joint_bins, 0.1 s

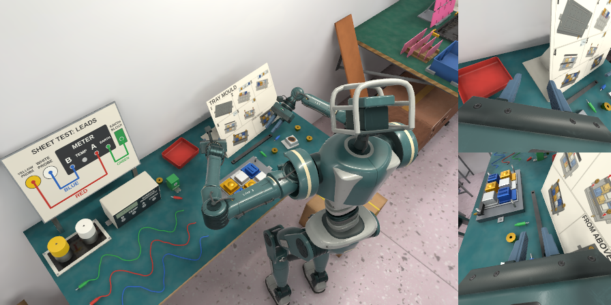R joints 58 10 -56 67 -80 79 -70, 481 82 86, -31 75 -59, 92 38 0, 29. L joints 100 102 -113 124 -112 26 17, 449 393 140, 79 -22 -57, -26 -97 2, 53. Torso joints 399. Base. Camera -562 754 1362, 58 -26 -77, -35 -93 4

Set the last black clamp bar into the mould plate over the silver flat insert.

130 127 128 118 128 131 120 83 128 128 128 128 128 128 128 124 128 128 128 128
